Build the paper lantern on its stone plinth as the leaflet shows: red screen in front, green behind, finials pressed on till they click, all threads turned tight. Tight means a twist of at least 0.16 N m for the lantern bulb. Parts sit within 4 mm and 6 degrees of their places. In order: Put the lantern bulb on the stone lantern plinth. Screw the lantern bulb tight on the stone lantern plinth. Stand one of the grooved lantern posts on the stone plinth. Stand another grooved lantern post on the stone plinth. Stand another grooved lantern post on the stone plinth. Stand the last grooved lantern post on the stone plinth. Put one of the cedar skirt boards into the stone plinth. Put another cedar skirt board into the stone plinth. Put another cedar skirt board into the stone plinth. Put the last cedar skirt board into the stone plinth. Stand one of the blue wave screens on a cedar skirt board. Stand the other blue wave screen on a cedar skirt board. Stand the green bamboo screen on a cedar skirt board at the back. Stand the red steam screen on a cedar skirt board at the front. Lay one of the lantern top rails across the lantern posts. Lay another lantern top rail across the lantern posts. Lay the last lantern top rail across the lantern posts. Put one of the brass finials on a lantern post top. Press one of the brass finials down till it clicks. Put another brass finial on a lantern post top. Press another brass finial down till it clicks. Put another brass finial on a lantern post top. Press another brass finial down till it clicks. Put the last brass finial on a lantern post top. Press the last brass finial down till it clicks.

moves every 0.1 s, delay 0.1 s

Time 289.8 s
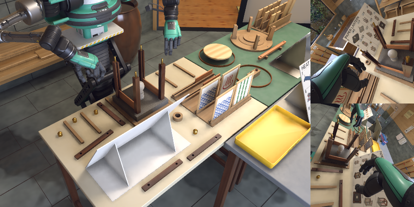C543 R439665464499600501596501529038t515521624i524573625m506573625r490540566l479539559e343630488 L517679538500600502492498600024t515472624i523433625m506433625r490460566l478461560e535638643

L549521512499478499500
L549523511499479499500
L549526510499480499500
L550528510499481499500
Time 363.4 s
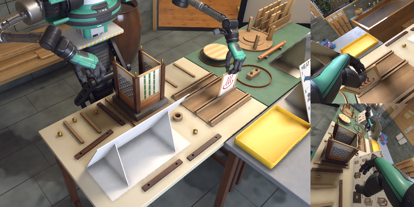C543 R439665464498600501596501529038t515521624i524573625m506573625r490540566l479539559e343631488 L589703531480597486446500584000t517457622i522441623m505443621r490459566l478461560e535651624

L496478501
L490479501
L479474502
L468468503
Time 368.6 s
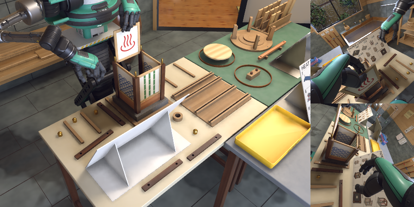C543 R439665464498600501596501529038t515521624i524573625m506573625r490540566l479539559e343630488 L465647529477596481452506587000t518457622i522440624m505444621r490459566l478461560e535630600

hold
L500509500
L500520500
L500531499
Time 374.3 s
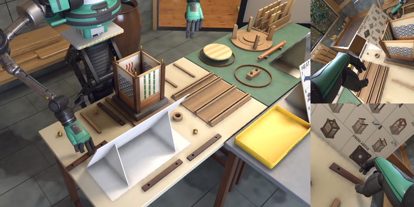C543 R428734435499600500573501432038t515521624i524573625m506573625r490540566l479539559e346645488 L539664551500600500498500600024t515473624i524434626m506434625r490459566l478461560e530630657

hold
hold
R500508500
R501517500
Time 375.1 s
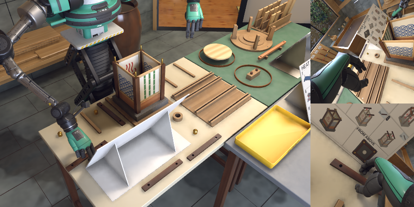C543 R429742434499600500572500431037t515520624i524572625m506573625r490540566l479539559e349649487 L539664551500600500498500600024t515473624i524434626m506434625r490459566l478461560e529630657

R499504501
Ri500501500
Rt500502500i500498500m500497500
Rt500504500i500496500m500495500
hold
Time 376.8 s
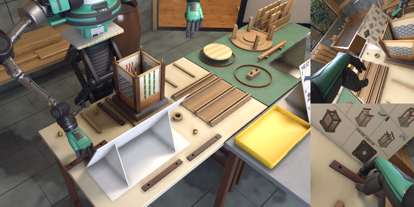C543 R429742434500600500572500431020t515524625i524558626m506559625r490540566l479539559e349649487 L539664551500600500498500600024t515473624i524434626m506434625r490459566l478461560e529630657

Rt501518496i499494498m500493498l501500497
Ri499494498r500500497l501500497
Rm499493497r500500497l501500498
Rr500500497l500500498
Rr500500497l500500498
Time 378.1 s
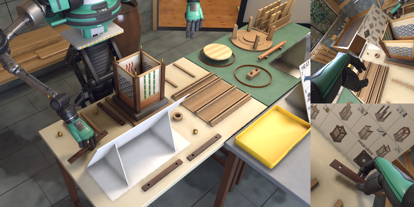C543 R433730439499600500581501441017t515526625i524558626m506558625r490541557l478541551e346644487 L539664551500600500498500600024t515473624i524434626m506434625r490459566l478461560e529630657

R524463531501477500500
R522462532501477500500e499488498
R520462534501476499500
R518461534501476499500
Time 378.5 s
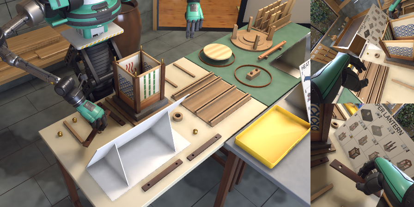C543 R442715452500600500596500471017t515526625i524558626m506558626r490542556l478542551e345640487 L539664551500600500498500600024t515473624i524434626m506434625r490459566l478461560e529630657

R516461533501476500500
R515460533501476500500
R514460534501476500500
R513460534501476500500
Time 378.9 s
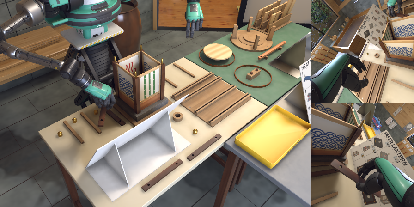C543 R449698466500600500600500506017t515526625i524558626m506558626r490542556l478542551e345637486 L539664551500600500498500600024t515473624i524434626m506434625r490459566l478461560e530630657

R512461534501477500500
R512461535501477500500
R513462537501477500500
R514464538501477500500t502516496m499491496r500501500e521496490
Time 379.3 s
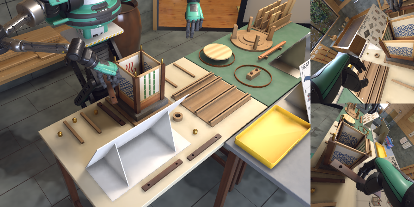C543 R455680483500600501591499543017t515526625i524558626m506558626r490542556l478542551e352635483 L539664551500600500498500600024t515473624i524434626m506434625r490459566l478461560e530630657

R517468540501479500500e526495489
R520473541501483500500e530496489
R522484539501490500500e529500491
R522493533e525500493
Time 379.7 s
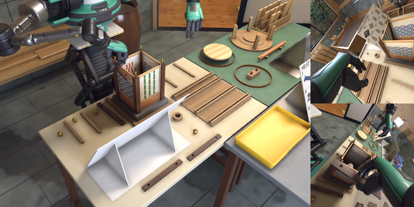C543 R461669498500600502578499563017t515526625i524558626m506558626r490543556l478542551e360634480 L539664551500600500498500600024t515473624i524434626m506434625r490459566l478461560e529630657

R516503521
R508510510
R502508502
hold
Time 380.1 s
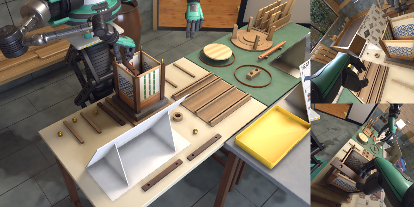C543 R467671505500600502577499563017t515526625i524558626m506558626r490543556l478542551e368634478 L539664551500600500498500600024t515473624i524434626m506434625r490459566l478461560e530630657

hold
hold
R500500501499498498500
R500501501498496497500
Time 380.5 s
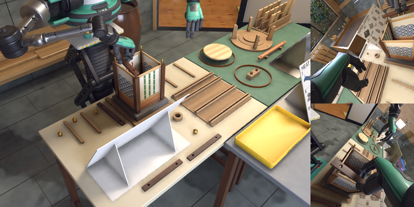C543 R467671505500600502577498563017t515526625i524558626m506558626r490543556l478542551e368635478 L539664551500600500498500600024t515473624i524434626m506434625r490459566l478461560e529630657

R500501501498495496500
R500500501498495496500
R500500501499497497500t500516496m500491495
hold
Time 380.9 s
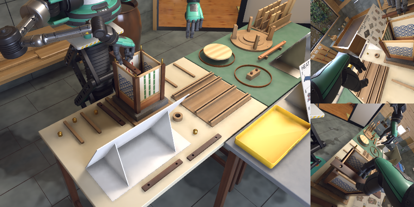C543 R467672506506600499573496569017t515526625i524558626m506558626r490543556l478542551e367635478 L539664551500600500498500600024t515473624i524434626m506434625r490459566l478461560e529630657

hold
hold
R500501500
R501503500500500501500
R501505500
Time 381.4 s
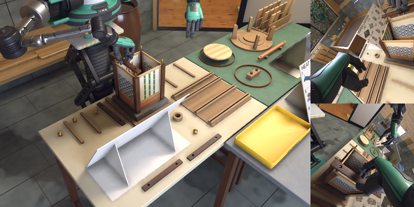C543 R467672506506600499572496569017t515526625i524558626m506557625r490543556l478542551e367636478 L539664551500600500498500600024t515473624i524434626m506434625r490459566l478461560e529630657

R500505500
R500505500501500500500
R500506500
R500506500
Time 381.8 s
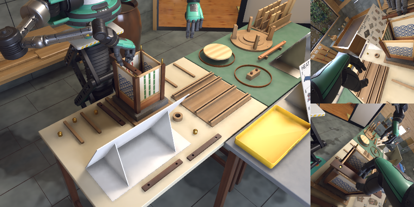C543 R467674506506600500572496569017t515526625i524558626m506557625r490543556l478542551e367637478 L539664551500600500498500600024t515473624i524434626m506434625r490459566l478461560e529630657

R500506500
R500505500
R500505500
R500505500
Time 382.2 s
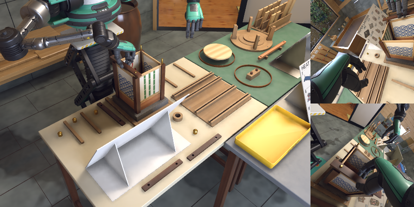C543 R468677506506600500572496569017t515526625i524558626m506557625r490543556l478542551e367638478 L539664551500600500498500600024t515473624i524434626m506434625r490459566l478461560e529630657

R499506500
R499506500
R500505500
R500504500
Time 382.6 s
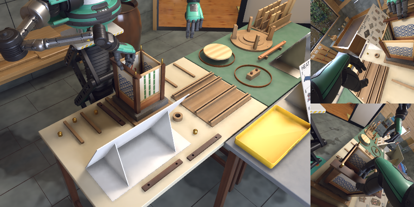C543 R467679506506600500572496569017t515526625i524558626m506557625r490543556l478542551e366638478 L539664551500600500498500600024t515473624i524434626m506434625r490459566l478461560e529630657

hold
R500499500
hold
R500500500
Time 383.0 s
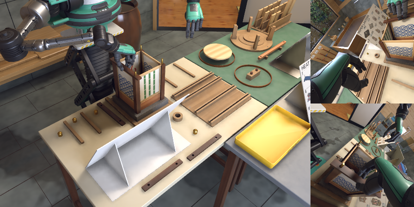C543 R467680506506600500572496569017t515526625i524558626m506557625r490543556l478542551e367639478 L539664551500600500498500600024t515473624i524434626m506434625r490459566l478461560e529630657

hold
hold
hold
Rt500512497i499496499m500493497
Rt500504499i500499500m500498499
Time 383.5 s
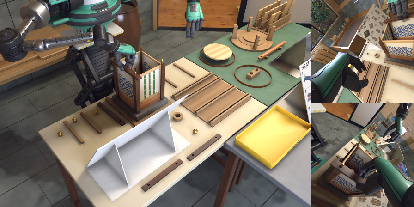C543 R467680506506600500572496569017t515526625i524558626m506557625r490543556l478542551e367639478 L539664551500600500498500600024t515473624i524434626m506434625r490459566l478461560e529630657

Rt500499500i500501500m500501500
Rt500499500i500501500
Rt500498500i500502500m500502500
Rt500498500i500503500m500502500
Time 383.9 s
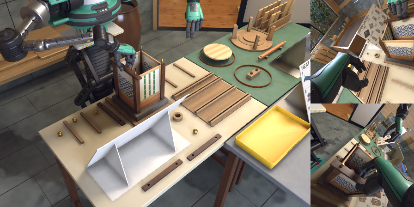C543 R467680506506600500572496569021t515524625i524560626m506559625r490543556l478542551e367639478 L539664551500600500498500600024t515473624i524434626m506434625r490459566l478461560e529630657

Rt500495500i500507500m500507500r500499501l500499501
Rt500494500i500512500m500512500r500499502
Rt500497500r500498506l500499504
Rt500501500r500499504l501497505
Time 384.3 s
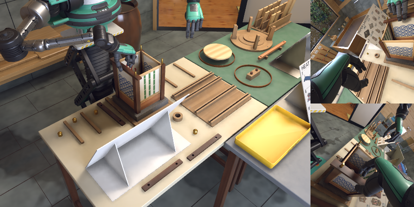C543 R467680506506600500572496569035t515519625i524569626m507568625r490542557l478541551e367639478 L539664551500600500498500600024t515473624i524434626m506434625r490459566l478461560e529630657

Rr500498504l501499506
Rr500498503
Rr500499503l500501503
Ri500499500
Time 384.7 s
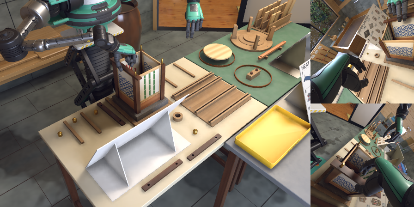C543 R467680506506600500572496569037t515521625i524573626m507572625r490539563l478539558e366639478 L539664551500600500498500600024t515473624i524434626m506434625r490459566l478461560e529630657

R500499500r500500502
R500495500r500500502
R500490500l501499501
R500488501r500501501
R500489501
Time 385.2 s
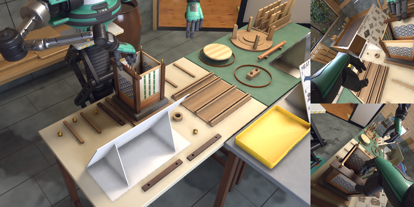C543 R467677506506600500572496569036t515521625i524572626m507572625r490539566l478539559e367638478 L539664551500600500498500600024t515473624i524434626m506434625r490459566l478461560e529630657

R500493500
hold
hold
hold
hold
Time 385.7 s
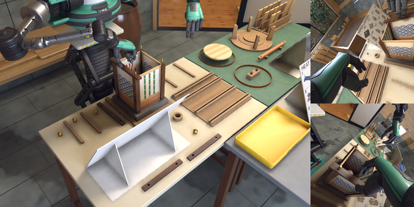C543 R467675506506600500572496569036t515521625i524572626m507572625r490540566l479539560e367637478 L539664551500600500498500600024t515473624i524434626m506434625r490459566l478461560e529630657

R494494496t500503500i500498500m500499500
R487489491m500498500
R478489486
R471496482
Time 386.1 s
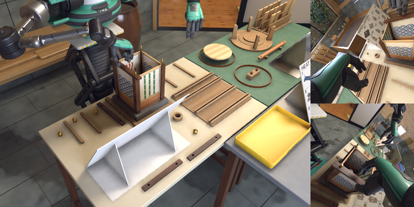C543 R464672503506600500572496569032t515523625i524570626m507571625r490540566l479539560e364636479 L539664551500600500498500600024t515473624i524434626m506434625r490459566l478461560e530630657

R466511480500499501500
R465527481500499502500
R467543486500500503500
R472553492500500504500
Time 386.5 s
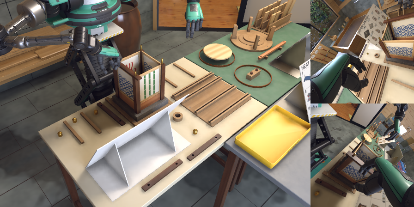C543 R450679495504600500572497569032t515524625i524570626m507570625r490540566l479539560e352636483 L539664551500600500498500600024t515473624i524434626m506434625r490459566l478461560e529630657

R479561499500499504500
R485564504499499503500e495509504
R491565509e501511501
R496563512e507514499
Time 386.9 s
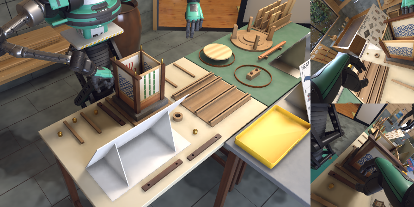C543 R441708496500600500572500570031t515524625i524570626m507570625r490540566l479539560e346640487 L539664551500600500498500600024t515473624i524434626m506434625r490459566l478461560e529630657

R500560514500500500500
R502553513
R502541509
R502527505
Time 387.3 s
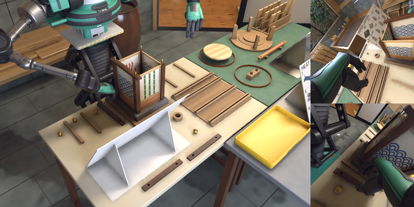C543 R441729501499600500571500570031t515524625i524570626m507570625r490540566l479539560e350646486 L539664551500600500498500600024t515473624i524434626m506434625r490459566l478461560e529630657

R501513501
hold
hold
hold
R501508500
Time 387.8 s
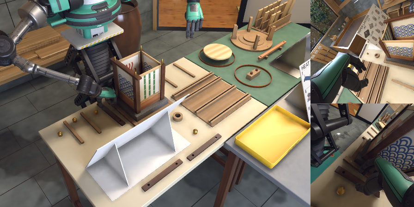C543 R442734501500600500572500570031t515524625i524570626m507570625r490540566l479539560e352650486 L539664551500600500498500600024t515473624i524434626m506434625r490459566l478461560e529630657

R501516500
R500520500
R500518500
R500512500
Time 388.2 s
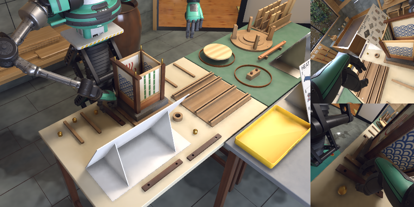C543 R442740501500600500572500570031t515524625i524570626m507570625r490540566l479539560e354652486 L539664551500600500498500600024t515473624i524434626m506434625r490459566l478461560e529630657

hold
Rt500500499m499502501
hold
Rm499503502
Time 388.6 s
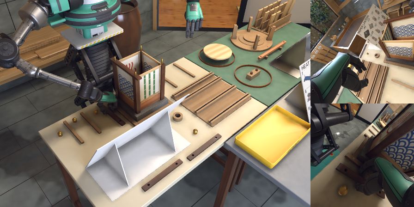C543 R442741502501600500571499570030t515524625i524570626m507568624r490540566l479539560e354653486 L539664551500600500498500600024t515473624i524434626m506434625r490459566l478461560e529630657

R499504499499500501500m499504502
R500503500499500500500
Rm500504502
hold
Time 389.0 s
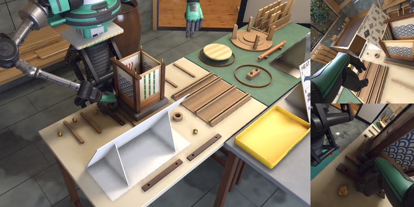C543 R442741502502600500571498570030t515524624i524570626m506568625r490540566l479539560e353653486 L539664551500600500498500600024t515473624i524434626m506434625r490459566l478461560e529630657

Rm500505502
Rm500506502
Rt500502500i500495499m500500501
Rt500504501i500493500m500497501
Rt500504500m500496500
Rt500504500i500495500m500495500
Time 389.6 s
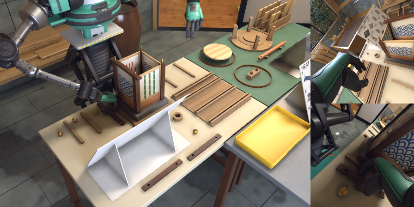C543 R442741502503600500571498570026t515525624i524566625m506567625r490540566l479539560e353653486 L539664551500600500498500600024t515473624i524434626m506434625r490459566l478461560e529630657

Rt500505500i500494500m500495500
Ri500494500
Rt500499500i499499500m500495500
Rm500495500
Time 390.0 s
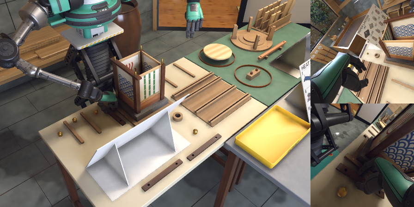C543 R443741502503600500571498570019t515528625i525562626m507563625r490540566l479539560e354653486 L539664551500600500498500600024t515473624i524434626m506434625r490459566l478461560e529630658

Rt500507498i499494498m500499499
Rt501513497i499492498m499498498r500500498l500501498
Rt501517495i499490497m499496497r500500497l501500497
Rt501517496l501500497
